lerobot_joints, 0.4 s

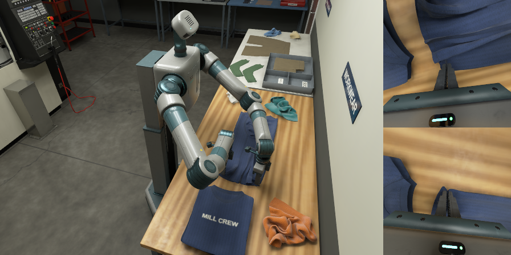R joints 68 50 -105 135 -124 79 -90, 370 -220 838, 0 0 -100, -1 100 0, 6. L joints 65 -17 -86 56 63 -86 63, 562 -231 837, 0 -1 -100, 17 99 -1, 4. Torso joints 788. Base. Camera 542 -1170 1941, -27 72 -63, 94 34 -2
{"right_j1.pos": 67.8, "right_j2.pos": 49.6, "right_j3.pos": -105.4, "right_j4.pos": 135.2, "right_j5.pos": -123.8, "right_j6.pos": 78.8, "right_j7.pos": -89.5, "right_grip.pos": 4, "left_j1.pos": 64.7, "left_j2.pos": -16.8, "left_j3.pos": -85.6, "left_j4.pos": 56.3, "left_j5.pos": 63.4, "left_j6.pos": -85.7, "left_j7.pos": 63.4, "left_grip.pos": 3, "t1.pos": 788.2, "forward.pos": 0.0, "left.pos": 0.0, "turn_left.pos": 0.0}

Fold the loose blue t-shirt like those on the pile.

{"right_j1.pos": 67.6, "right_j2.pos": 49.6, "right_j3.pos": -105.5, "right_j4.pos": 135.1, "right_j5.pos": -123.9, "right_j6.pos": 78.7, "right_j7.pos": -89.6, "right_grip.pos": 0, "left_j1.pos": 64.6, "left_j2.pos": -16.7, "left_j3.pos": -85.7, "left_j4.pos": 56.0, "left_j5.pos": 63.3, "left_j6.pos": -85.7, "left_j7.pos": 63.2, "left_grip.pos": 5, "t1.pos": 787.7, "forward.pos": -0.2, "left.pos": 0.0, "turn_left.pos": 0.0}
